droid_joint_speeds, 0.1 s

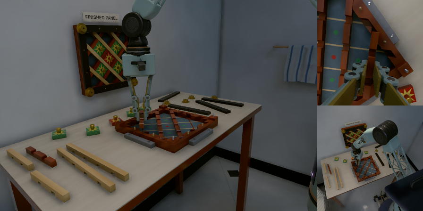R joints -23 37 108 0 35 68, 709 289 65, 0 0 -100, 71 71 0, 15. Torso joints 23. Base. Camera 92 876 359, 64 -71 -29, -75 -66 -3

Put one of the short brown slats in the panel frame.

[0.00, 0.03, 0.02, 0.00, -0.05, 0.00, 1.00, 0.000, 0.000, 0.000, 0.00]
